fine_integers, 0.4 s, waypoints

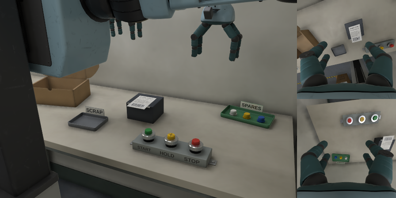R 372 -299 1104, 0 0 -100, -2 100 0, 89, tips 19 -52 131, 19 53 132, -19 53 132, -19 -53 132. L 468 75 1120, 9 -1 -100, -19 -98 0, 89, tips 19 52 131, 19 -53 131, -19 -53 131, -19 53 131. Base. Camera -346 -524 1277, 78 49 -39, 52 -85 -2
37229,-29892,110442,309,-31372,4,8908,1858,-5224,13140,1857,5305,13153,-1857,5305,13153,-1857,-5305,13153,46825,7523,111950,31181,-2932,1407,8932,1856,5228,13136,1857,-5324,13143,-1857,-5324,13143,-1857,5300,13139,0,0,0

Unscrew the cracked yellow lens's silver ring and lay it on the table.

35589,-27476,105056,924,-31438,53,5361,1858,-3266,13113,1857,3505,13132,-1857,3505,13132,-1857,-3505,13131,41730,5548,105695,29700,-7512,3392,5530,1856,3372,13142,1857,-3553,13151,-1857,-3553,13151,-1857,3531,13146,-3,1,2
